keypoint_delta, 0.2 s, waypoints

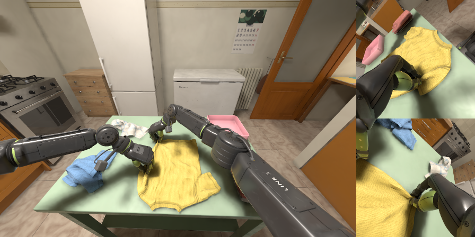R -117 496 472, 0 100 1, -100 0 9, 0, tips 16 38 125, 21 52 126, 8 52 126, -12 47 122, -28 49 110. L -136 477 283, 0 100 0, -100 0 -1, 0, tips 16 -40 126, 22 -54 126, 5 -50 127, -13 -47 122, -28 -49 109. Base. Camera 1312, 0 58 81, 100 0 0

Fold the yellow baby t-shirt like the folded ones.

R515494497481502503472497503t505542476i498475488m496486492r500501500l500500500 L511487497493500504492501500t505455474i497525488m500515492r500499500l501499500 B499500500
